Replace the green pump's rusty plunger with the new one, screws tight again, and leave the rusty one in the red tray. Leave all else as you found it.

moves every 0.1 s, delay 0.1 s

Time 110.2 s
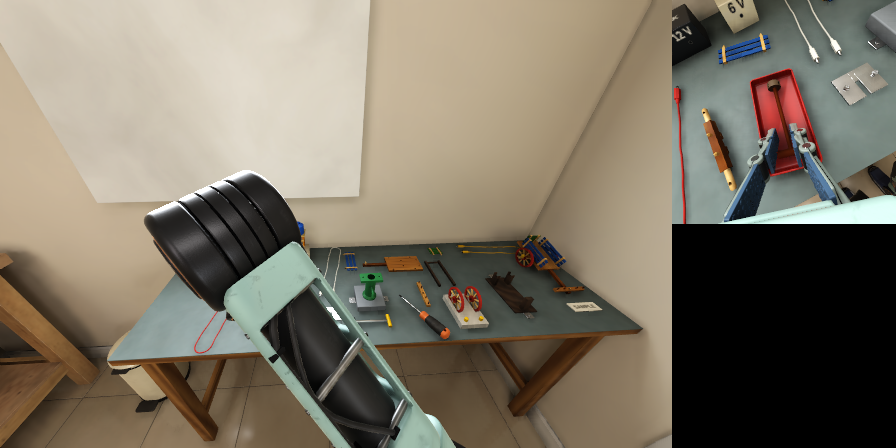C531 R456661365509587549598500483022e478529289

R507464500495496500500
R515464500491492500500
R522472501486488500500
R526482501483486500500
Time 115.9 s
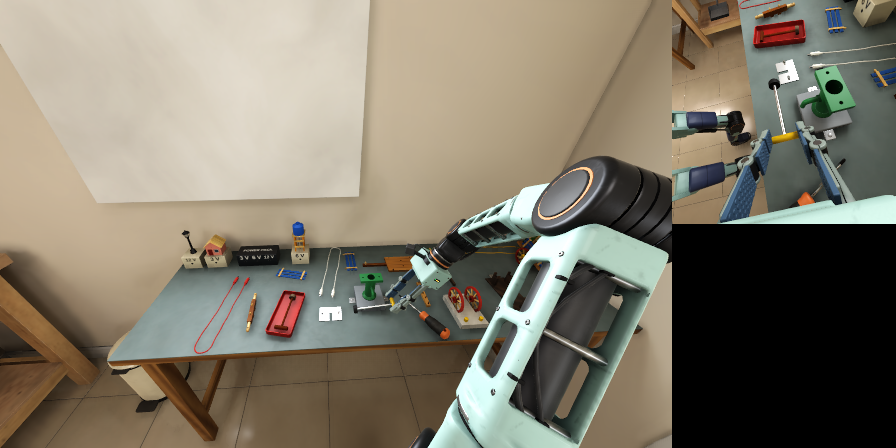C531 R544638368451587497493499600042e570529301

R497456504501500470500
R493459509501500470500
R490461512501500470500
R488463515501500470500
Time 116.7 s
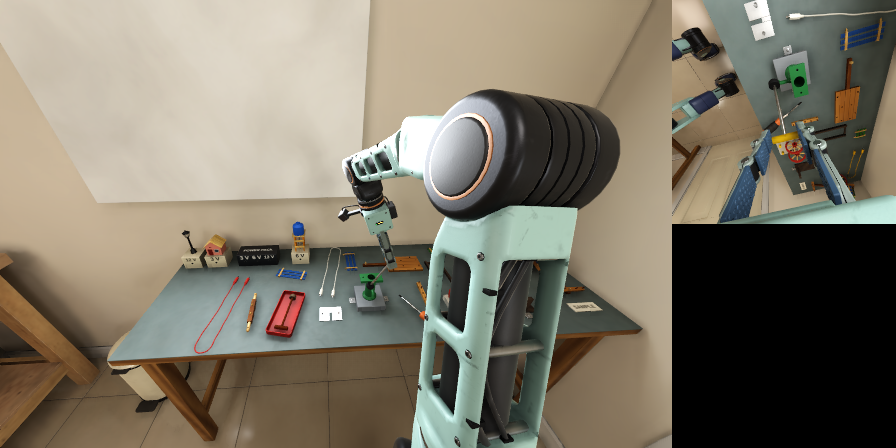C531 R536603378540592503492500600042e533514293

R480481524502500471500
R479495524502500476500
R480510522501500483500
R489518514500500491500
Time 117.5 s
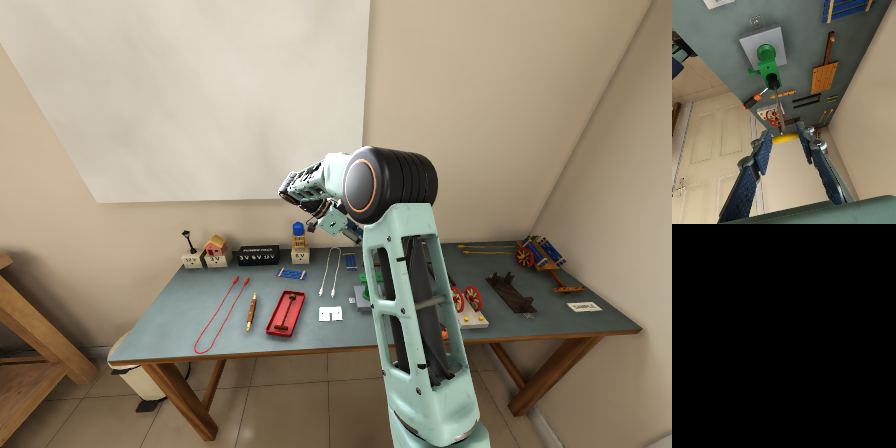C531 R525603390576565506492500600042e516528316

hold
R500502500
R499504499500500499500
R499505499500500498500
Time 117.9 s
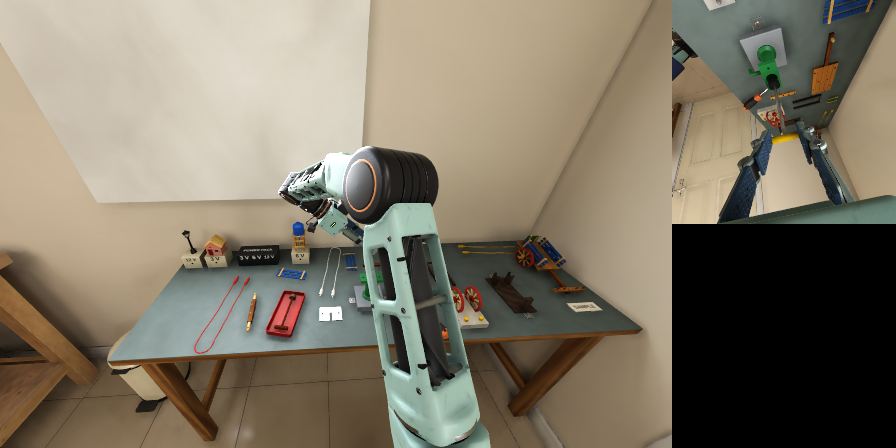C531 R525604390576565506493500600042e516528316

R499505499
R499506499
R499506499
R500505500
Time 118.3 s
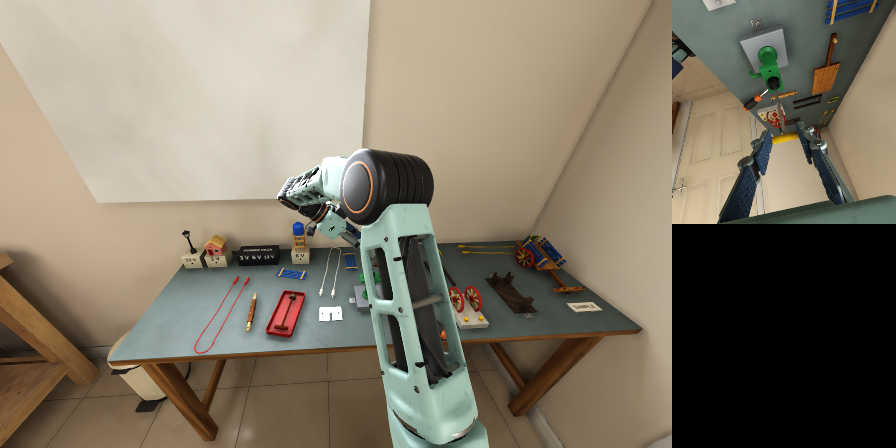C531 R524606390577564506492500600042e515529317

R500505500
hold
R500501500
hold
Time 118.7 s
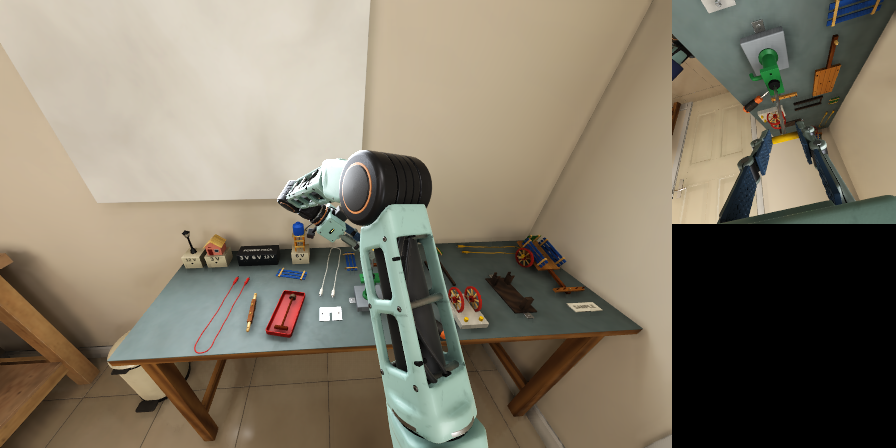C531 R524608390577564506492500600042e515529318

hold
R500510500
R500520500500500499500
R500526500
R499527500e501510511
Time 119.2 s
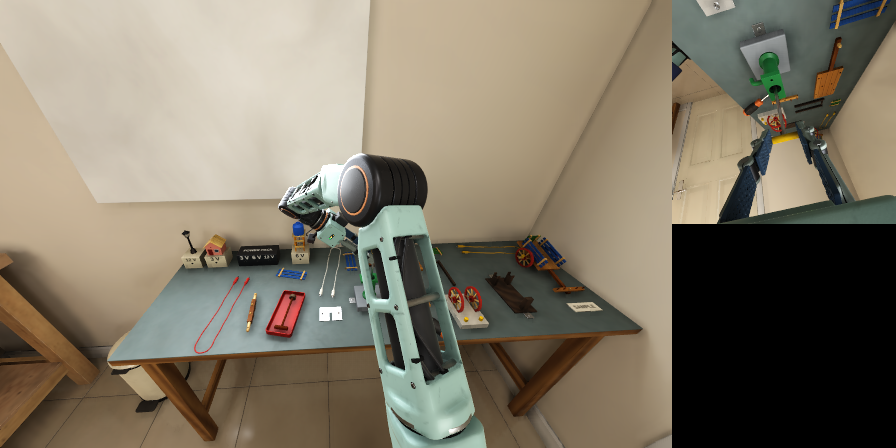C531 R524613390577563506493500600042e514531319

R500525500
R501522500
R500516500
R499511500500500501519
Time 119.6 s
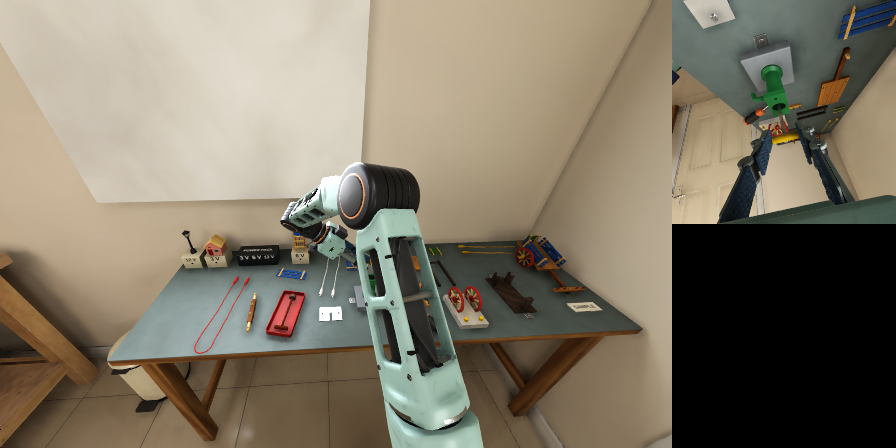C531 R524624390577563506492500600042e514535323

hold
R500501500500500500500
hold
hold
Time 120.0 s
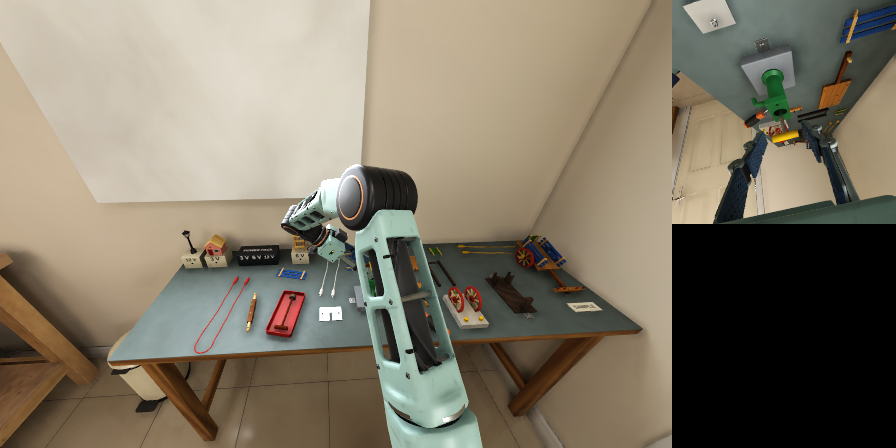C531 R524626390577563506492500600062e514536324

hold
hold
hold
hold
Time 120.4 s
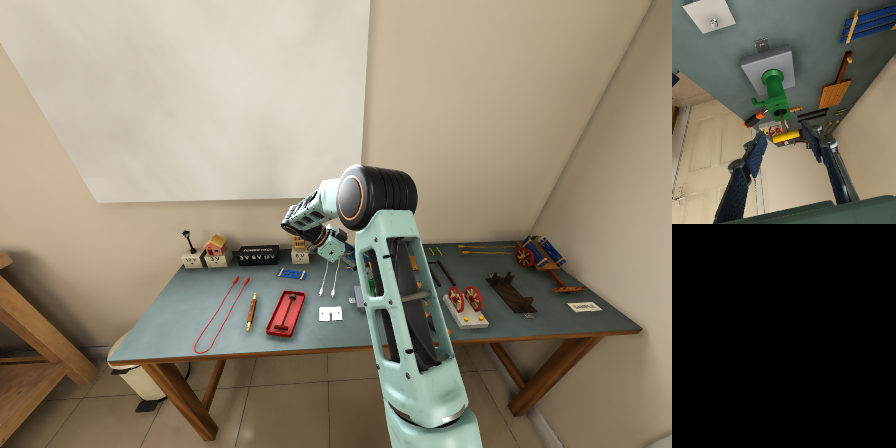C531 R524626390577563506492500600062e514536324

hold
hold
R492493499
R482488498500500501508
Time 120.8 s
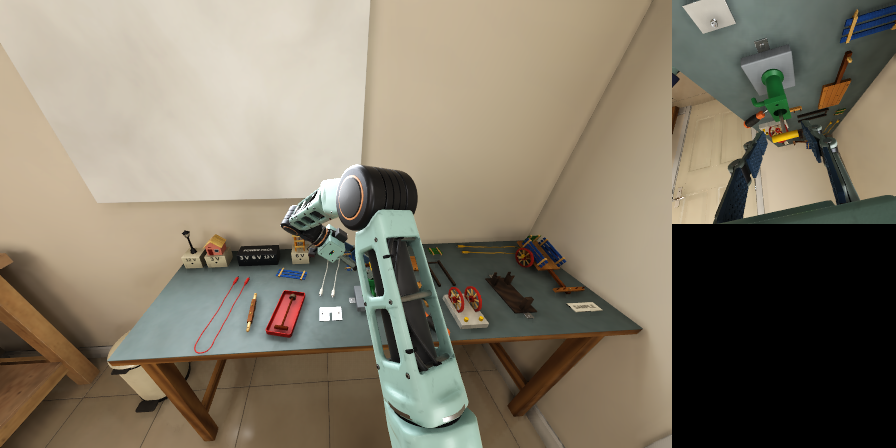C531 R524626390577563506492500600062e514536324

R472491494499500508500
R466501489499500517500
R467513486499500523500
R467523484498500527500
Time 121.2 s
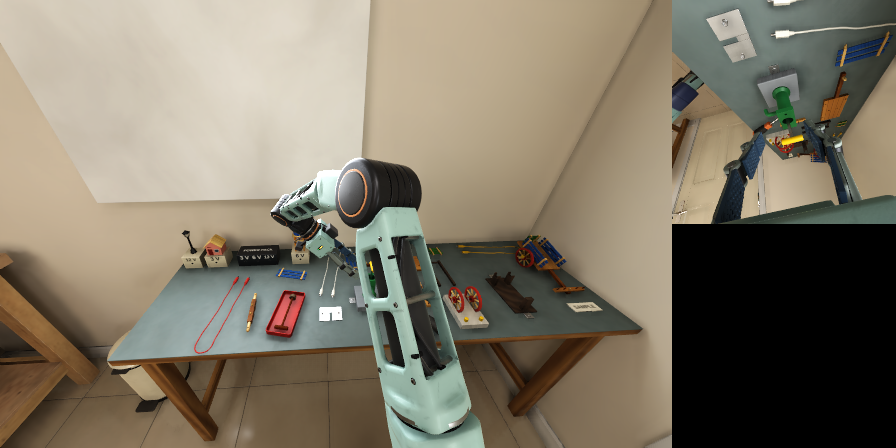C531 R511624386565576505492500600070e514533321

R468530483498500529500
R468533483498500530500
R469534484498500529500
R472534486498500526500
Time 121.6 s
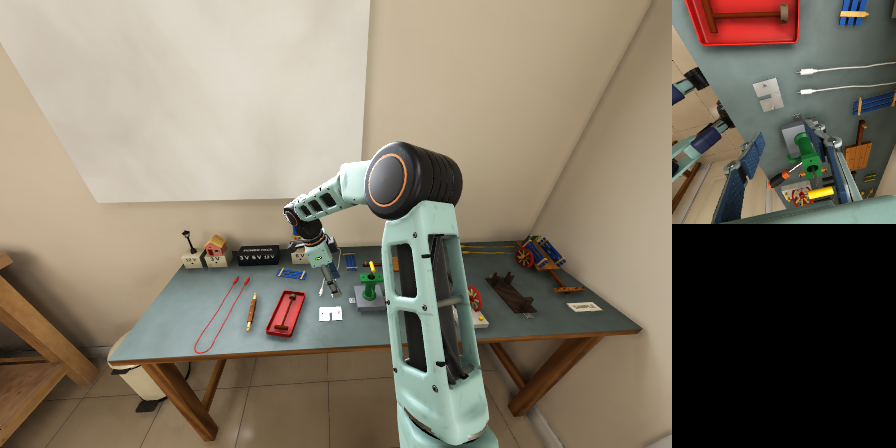C531 R497637379528596502492500600070e523527317

R478528489498500521500
R484521491499500515500
R492511495500500508500
hold
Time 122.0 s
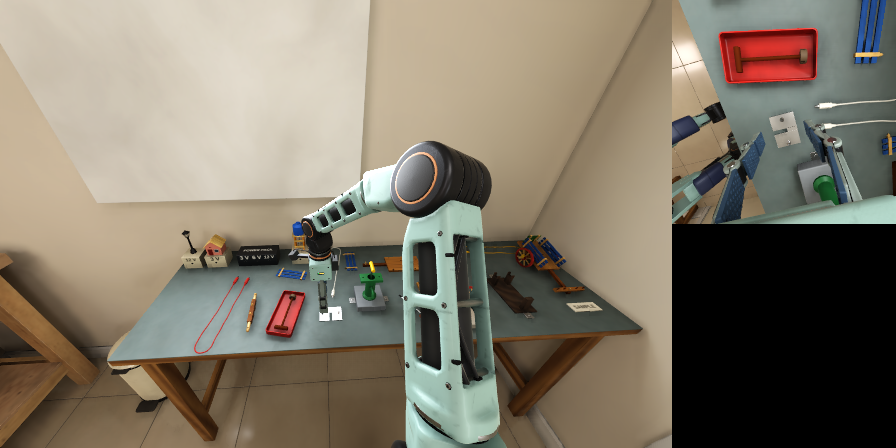C531 R489648374502600500492500600070e532528317

hold
hold
R501512500
R501524500499501500500e502512513
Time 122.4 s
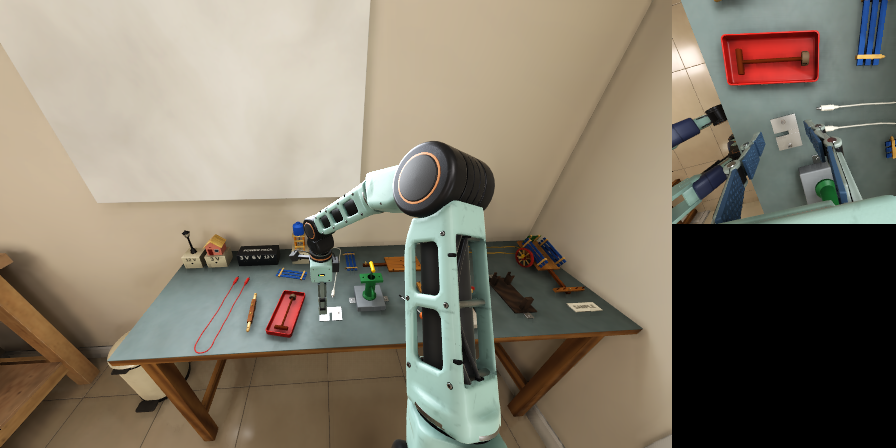C531 R488649374500600500492500600070e533528317

R501530500
R501528500
R500520500
R500513500
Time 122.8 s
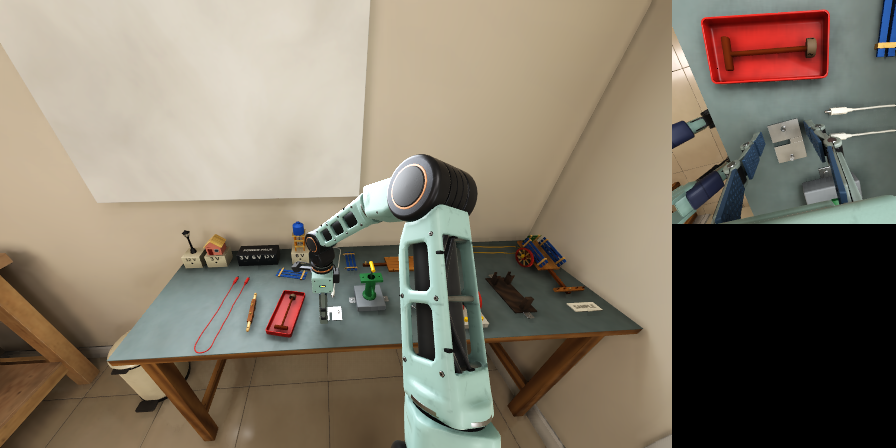C531 R489661374500600499493501600070e533533323

R501506500
R500502500
hold
R500500500500500500488
hold
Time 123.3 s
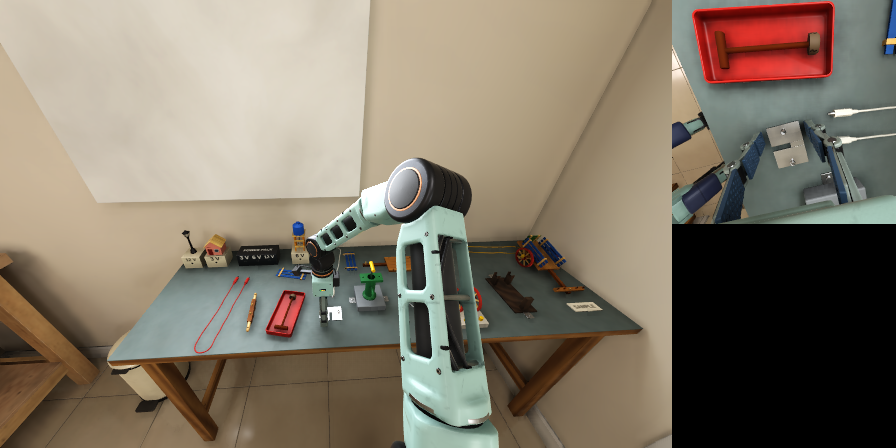C531 R489663374500600499493501600070e532535325

hold
hold
R500501500501500501495
hold
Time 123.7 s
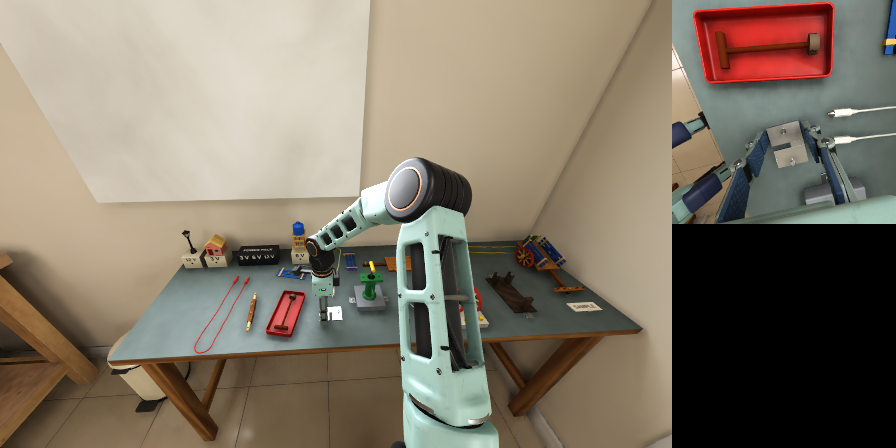C531 R489663374500600499493501600058e532535325

R500501502500500500500
hold
hold
R500501500501500500490
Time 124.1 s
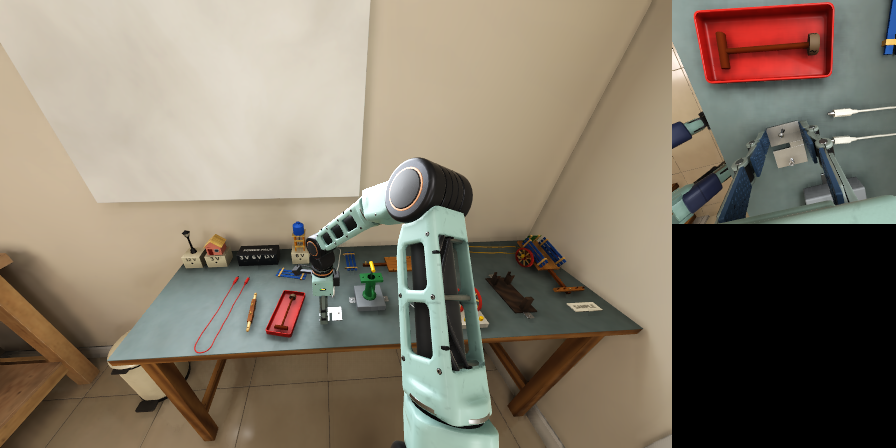C531 R489663374500600499493501600054e533535325

R500501500501500500490
R500501500500500500490
hold
hold
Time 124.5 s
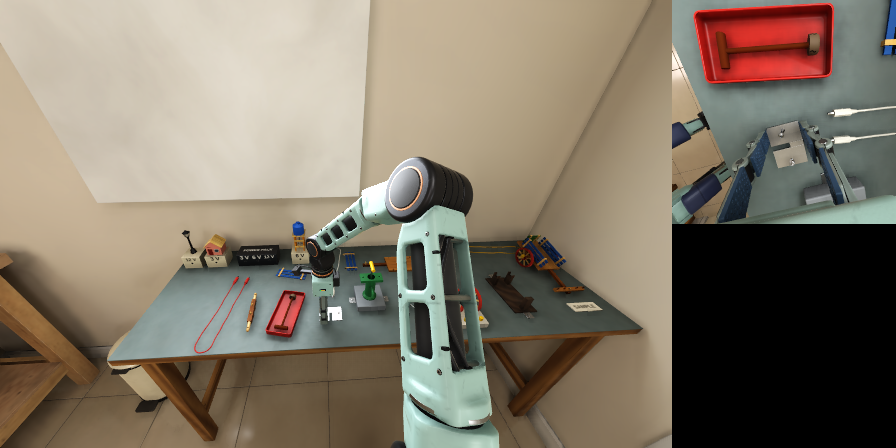C531 R489663374500600500493500600053e532534325

hold
R500496500
R500489501
R500480501
